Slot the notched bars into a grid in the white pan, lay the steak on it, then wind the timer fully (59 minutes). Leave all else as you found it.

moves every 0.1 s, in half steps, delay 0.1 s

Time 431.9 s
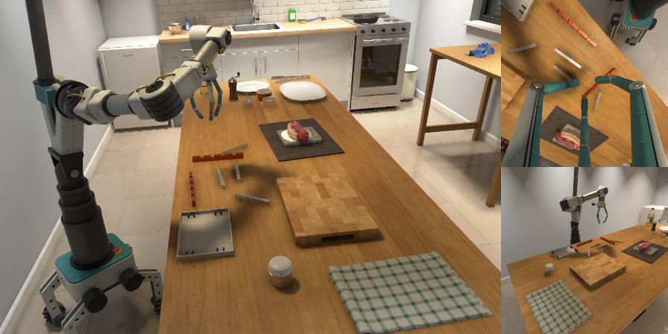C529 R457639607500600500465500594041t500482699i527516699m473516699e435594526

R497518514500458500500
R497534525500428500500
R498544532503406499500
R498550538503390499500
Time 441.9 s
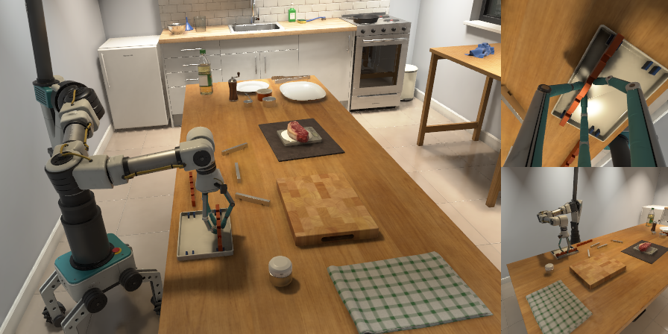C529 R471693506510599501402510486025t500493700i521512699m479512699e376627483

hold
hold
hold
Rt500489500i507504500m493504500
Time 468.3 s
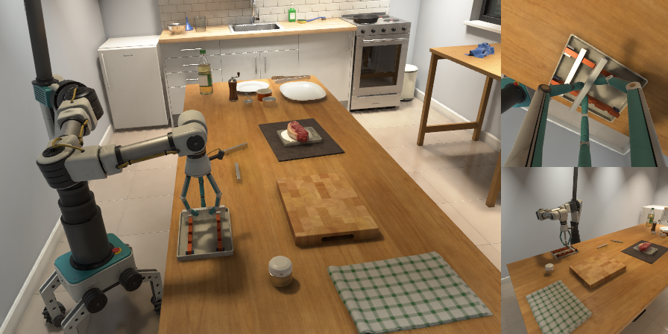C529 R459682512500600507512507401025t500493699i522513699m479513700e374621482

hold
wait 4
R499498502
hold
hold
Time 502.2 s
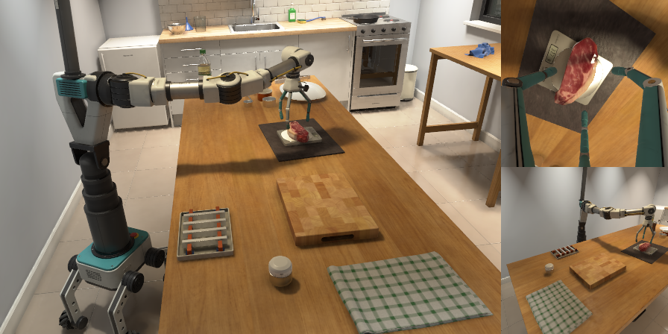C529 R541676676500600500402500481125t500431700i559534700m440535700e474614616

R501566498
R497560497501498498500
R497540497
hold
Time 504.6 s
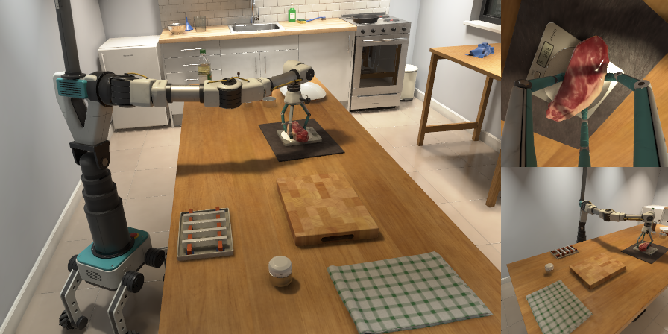C529 R542689677500600500403500477076t500455701i538523701m462522701e474619616

Ri491494499m510494499
Ri491494499m510494499
hold
R496484499i491494499m510494499
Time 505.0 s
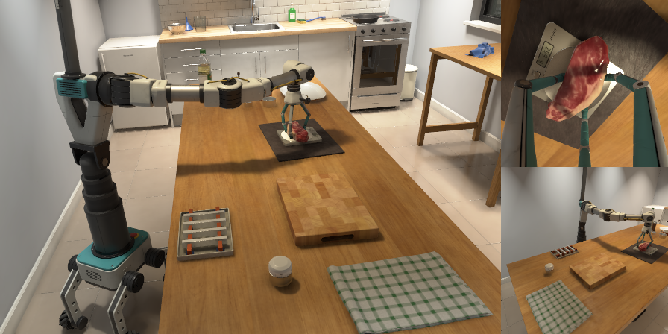C529 R542689677500600500403500477073t500456701i537522701m465521701e474619616

R496464499
R494440498i491494499
R494418498m510493499
R479402494500498500500i491493499
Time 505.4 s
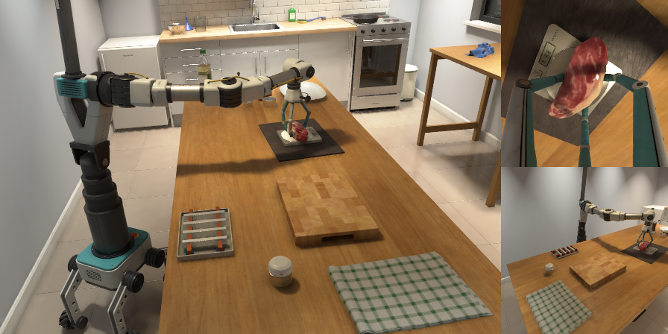C529 R542685677500600500403500477071t500456701i535522701m466521701e474617616

R458394488500496500500
R429408478500492500500i491493499
R400434469500490500500i491493499
R380464461500488500500
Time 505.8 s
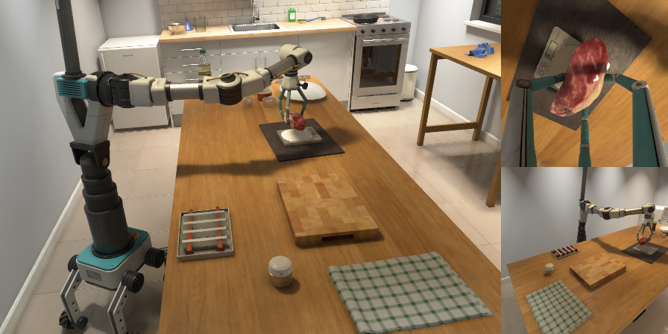C529 R537670675500600500403500475069t500456701i535521701m467520702e474613611

R368484459500486500500i490493499
R364492457499486502500
R364496459501486503500
R365496460501486503500
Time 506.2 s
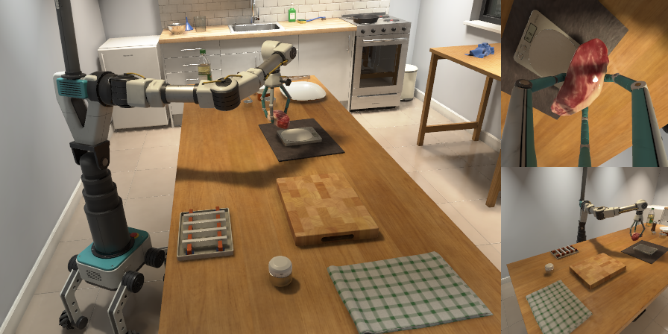C529 R518666669501600500405501468069t500456701i534521701m467520702e472612593

R367496460501486503500
R366496458499486502500i490493498
R365496460499486504500
R365496460499486504500e473490438
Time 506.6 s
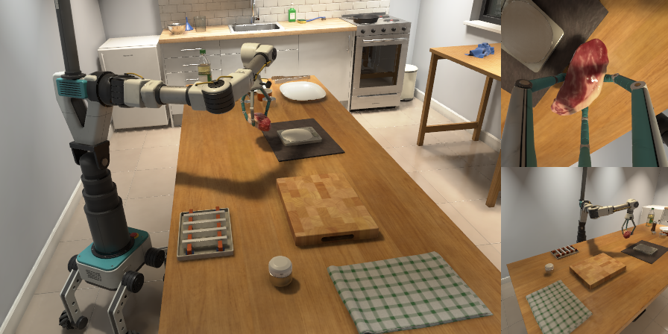C529 R496666663501600500408501460068t500456701i533521701m467520702e468610579

R367494460501486503500
R372494460501486503500
R375496462501486503500
R391496466499488502500
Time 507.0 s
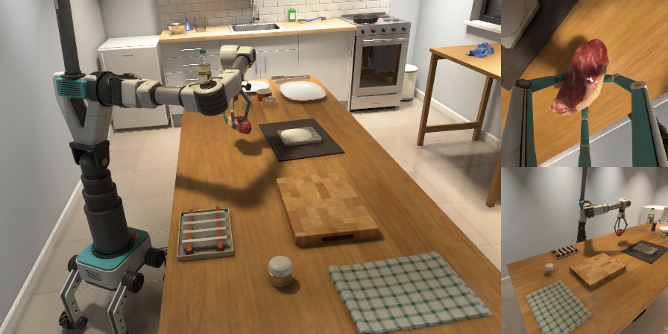C529 R475666656501600500412501453068t500456701i533521701m467520702e463608569

R413496474499492502500
R441494481499494502500
hold
hold
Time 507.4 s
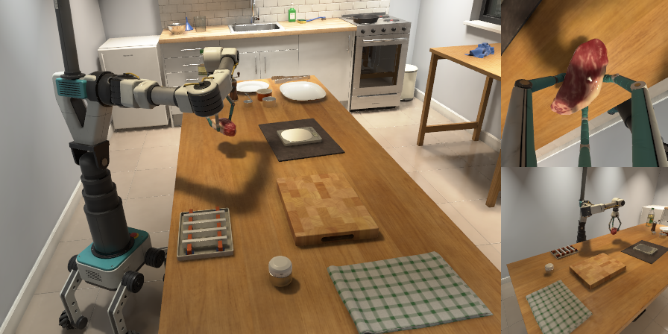C529 R459666651500600500414500448068t500456701i533521701m467520702e460606563

R494496498
hold
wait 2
B498499499
B492495494
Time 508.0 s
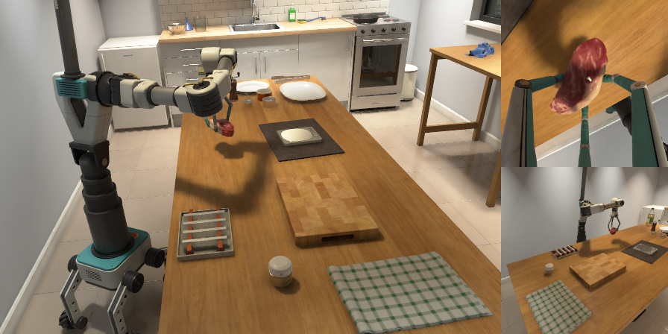C529 R458666651500600500415500448068t500456701i533521701m467520702e460606563

B483490487
B473484480
B464479474
B457475468
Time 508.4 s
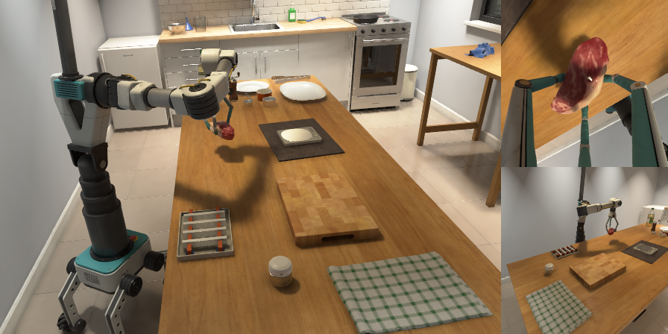C529 R459666640500600499413499450068t500456701i532521701m467520702e458606551

B450472463
B445469459
B441468456
B439467454
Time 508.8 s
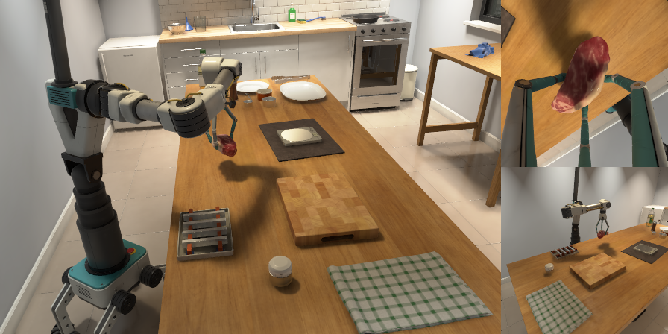C529 R464666602499600500408499460068t500456701i532521701m467520702e453606515

R495494502 B438467454
B439467455
B441468456
B446470459
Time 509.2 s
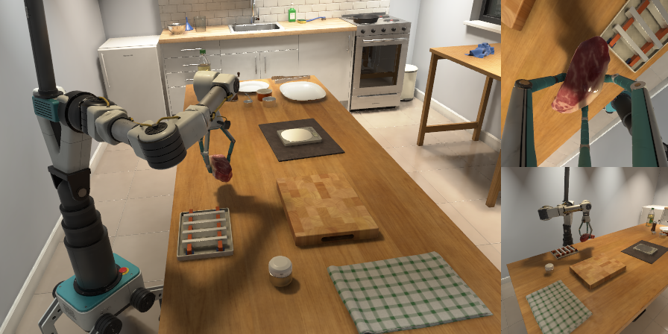C529 R464666555499600500404499472068t500456701i532521701m467520702e442606470

B452473463
B458476469
B466480475
B475485481
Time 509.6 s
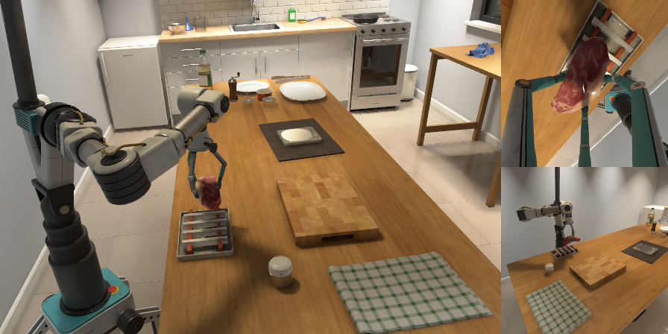C529 R459666517499600500401500483068t500456701i532521701m467520702e428606435

B484491487
hold
hold
hold
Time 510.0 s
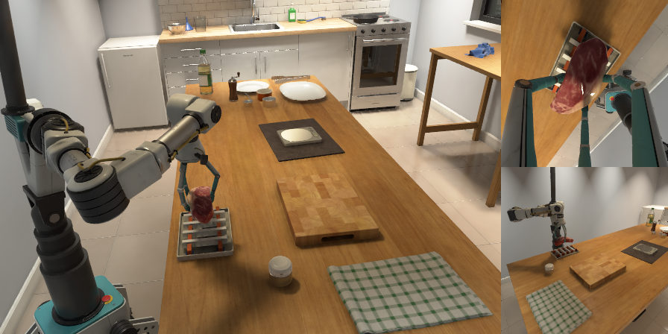C529 R455666503500600500401500487068t500456701i532521701m467520702e422606423

hold
hold
hold
hold
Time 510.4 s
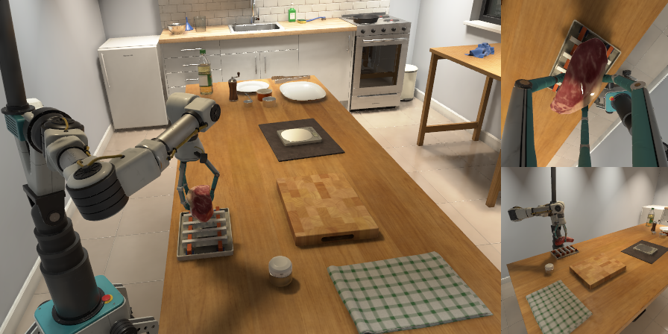C529 R455666504500600500401500487068t500456701i532521701m467520702e422606423

hold
hold
hold
R498512499
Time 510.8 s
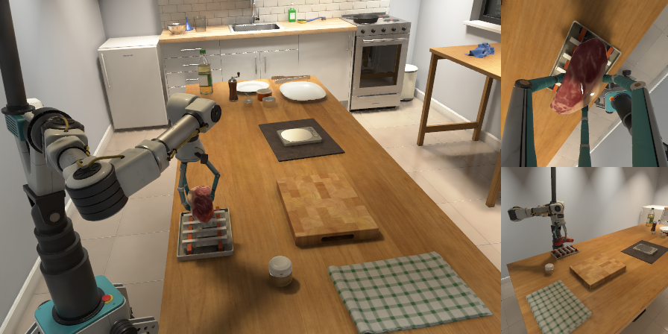C529 R456666504499600500401499487068t500456701i532521701m467520702e422606423

R498532499
R496556499
R498570499
R496570500501500498500
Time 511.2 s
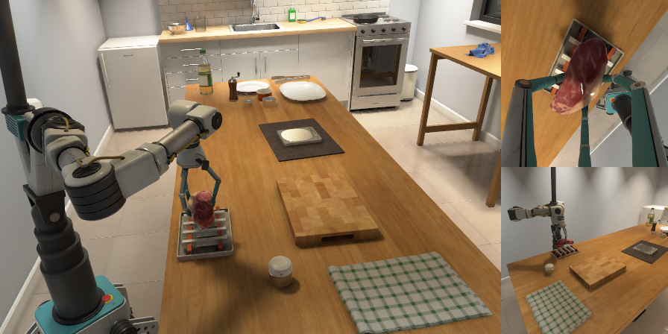C529 R456673504499600500401499487068t500456701i532521701m467520702e421606422

R497562501
R496550500
R497538501
R496524500
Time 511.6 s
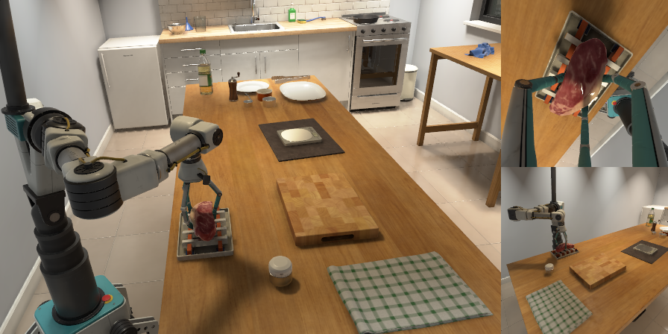C529 R456684504500600500401500487068t500456701i532521701m467520702e420605422

hold
hold
hold
hold
hold
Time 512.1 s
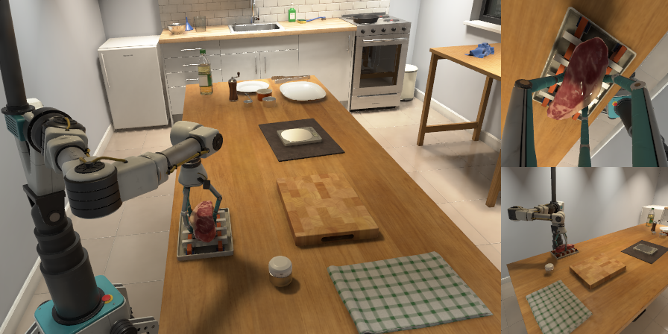C529 R456686504500600500401500487068t500456701i532521701m467520702e420605422

R498496499
hold
R500496500
hold
R498496499
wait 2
Rt500488500i510504500m491504500
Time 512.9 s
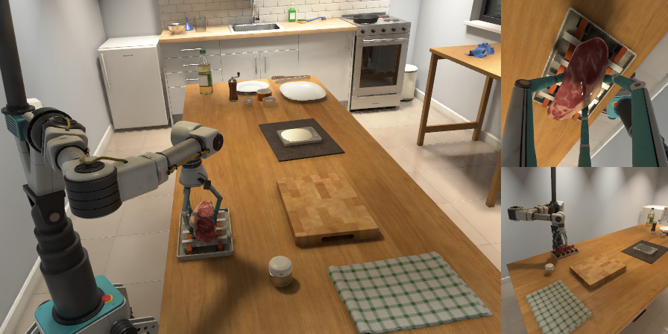C529 R456686504500600500401500487068t500456701i532521701m467520702e420605422

hold
Rt500488500i510504500m491504500
R497498501t500488499i509504499m492504499
Rt500488499i508504499m493504499
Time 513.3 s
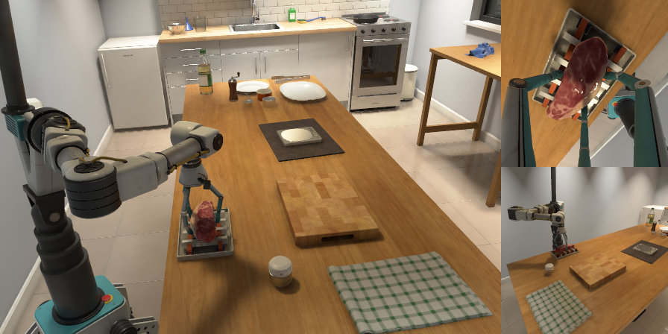C529 R456686503500600500401500487091t500442701i543525701m458524702e420605422

Rt500490499i508504499m493504499
Ri507504499m493504499
Rm493504499
hold
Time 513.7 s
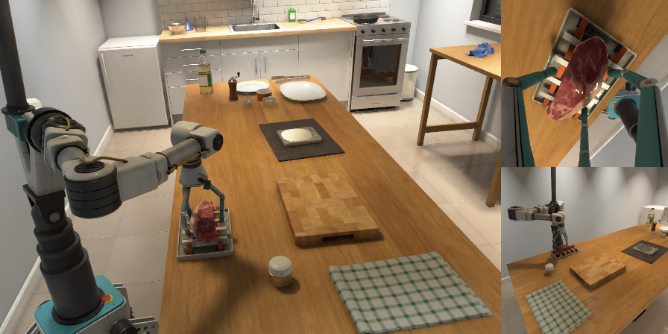C529 R456686504500600500401500487113t500431700i553530700m449529700e420605422

hold
hold
R497468501t500503500i498499500m502499500
R501436498500496500500t500508500i493496500m507496500e496506499
R517404483498478499500t500512500i491495500m510495500e490506492
